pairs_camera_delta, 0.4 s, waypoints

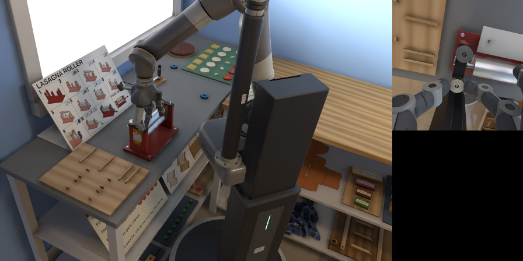R -195 -28 1379, -8 80 59, 30 -55 78, 20, tips 0 -24 176, 30 95 176, 0 20 178, -30 95 176. Base. Camera 1870, 8 -78 -62

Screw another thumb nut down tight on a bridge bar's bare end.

position x=+1 y=+0 z=-1 rotation rx=-3.0 ry=+34.1 rz=+26.7 grip=-17 thumb thumb_x=+0 thumb_y=+8 thumb_z=-3 index index_x=+0 index_y=+1 index_z=+0 middle middle_x=+0 middle_y=-13 middle_z=-5 ring ring_x=+0 ring_y=+0 ring_z=+0 | base forward=+0 left=+0 turn_left=+0.0
